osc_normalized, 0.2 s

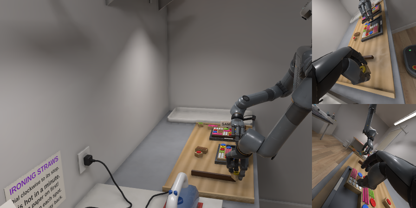R 371 2 98, -2 47 -88, -5 88 47, 35, tips 17 21 124, 26 73 125, 6 73 125, -13 41 67. L 352 337 92, 1 1 -100, -57 82 0, 27, tips 17 -25 123, 26 -69 125, 6 -69 124, -13 -42 57. Base. Camera 280 1515 709, 33 -91 -26, -94 -33 -3

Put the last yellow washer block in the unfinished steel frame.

[0.000, 0.000, 0.000, 0.000, 0.000, 0.000, 0.26, 0.000, 0.000, 0.000, 0.000, 0.000, 0.000, 0.000, 0.000, 0.000, 0.000, 0.000, 0.000, 0.000, 0.000, 0.000, 0.000, 0.000, 0.000, 0.74, 0.000, 0.000, 0.000, 0.000, 0.000, 0.000, 0.000, 0.000, 0.000, 0.000, 0.000, 0.000, 0.000, 0.000, 0.000]
